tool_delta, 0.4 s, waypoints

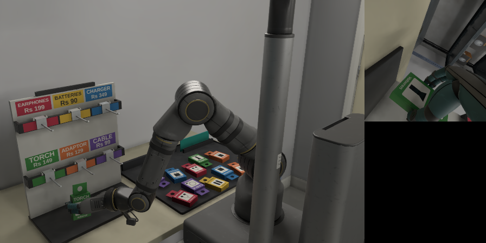R -305 574 873, -60 33 72, -78 -9 -61, 51, tips 12 6 104, 17 69 105, 3 69 105. Base. Camera 682, 0 34 94, 100 0 0

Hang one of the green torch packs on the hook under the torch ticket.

R487537528493485487486t499514499i500491499m500495499 B500500500
